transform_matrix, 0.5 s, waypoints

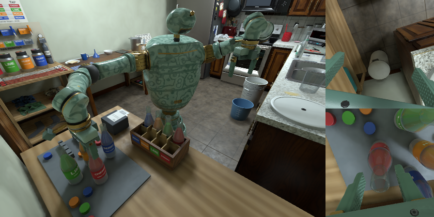R 538 -528 181, 0 0 -100, -85 -53 0, 48. L 427 199 349, 0 0 -100, 0 100 0, 110. Base. Camera 979 -406 615, -79 28 -55, 33 94 0
right matrix: 0.529 -0.849 -0.001 0.538 -0.849 -0.529 0.002 -0.528 -0.002 0.000 -1.000 0.181; gripper: 0.048
left matrix: -1.000 0.000 0.000 0.427 0.000 1.000 -0.001 0.199 0.000 -0.001 -1.000 0.349; gripper: 0.110
base: 0.000 0.000 0.000

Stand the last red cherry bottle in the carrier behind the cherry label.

right matrix: 0.529 -0.849 0.002 0.538 -0.849 -0.529 0.003 -0.528 -0.001 -0.003 -1.000 0.173; gripper: 0.008
left matrix: -1.000 -0.001 0.001 0.427 -0.001 1.000 -0.001 0.199 -0.001 -0.001 -1.000 0.349
